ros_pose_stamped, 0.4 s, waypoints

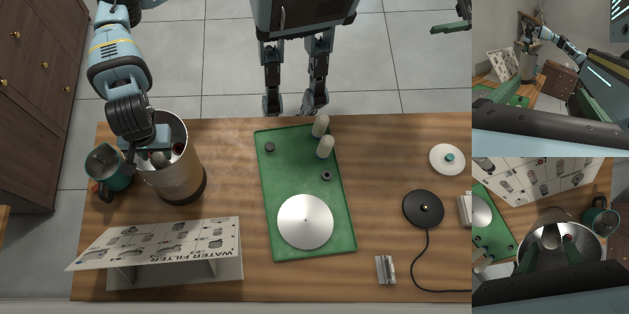R 504 -514 337, 0 -1 -100, -15 -99 1, 47. L 324 182 471, -7 -99 -9, -99 6 12, 110. Base. Camera 869 -331 1148, -37 1 -93, 18 98 -6
right_pose: {position: {x: 0.5036, y: -0.5142, z: 0.3368}, orientation: {x: 0.997, y: -0.076, z: 0.000, w: 0.004}}
right_gripper: {position: 0.0470}
left_pose: {position: {x: 0.3236, y: 0.1815, z: 0.4706}, orientation: {x: 0.536, y: -0.508, z: 0.428, w: 0.521}}
left_gripper: {position: 0.1100}
base: {forward: 0.0000, left: 0.0000, turn_left: 0.000}

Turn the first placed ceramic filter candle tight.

right_pose: {position: {x: 0.5031, y: -0.5150, z: 0.3304}, orientation: {x: 0.931, y: 0.365, z: -0.001, w: 0.003}}
left_pose: {position: {x: 0.3237, y: 0.1813, z: 0.4702}, orientation: {x: 0.536, y: -0.508, z: 0.428, w: 0.521}}
